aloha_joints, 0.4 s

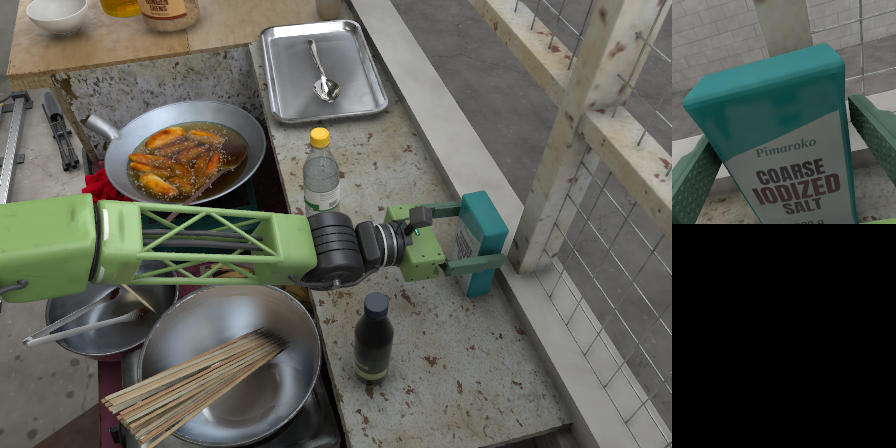R joints -5 90 26 15 -18 -13, 1417 108 110, 99 1 -14, 1 -100 0, 98. Torso joints 941. Base. Camera 1070 -384 774, 16 64 -75, 97 -25 -1
[-0.094, 1.570, 0.457, 0.261, -0.322, -0.233, 0.94, 0.941, 0.000, 0.000, 0.000]

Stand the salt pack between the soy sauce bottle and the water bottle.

[-0.095, 1.571, 0.453, 0.266, -0.320, -0.237, 0.72, 0.941, 0.000, 0.000, 0.000]
